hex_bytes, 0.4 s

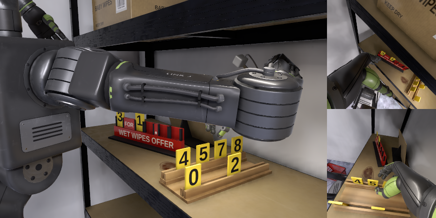R 143 191 700, -45 88 -16, -35 0 94, 32, tips 15 24 124, 24 70 125, 6 70 126, -10 40 66, -21 39 60. L -322 -66 887, 71 63 -33, -3 -43 -90, 96, tips 15 12 123, 21 -106 124, 4 -106 125, -13 -107 122, -28 -104 102. Base. Camera 318, 0 18 98, 100 1 0

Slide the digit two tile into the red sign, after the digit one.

71E5637F78FE801637AB4800800800800800800800800800800800800800800800800800800800800800000800800800800800800800800800800800800800800800800800800
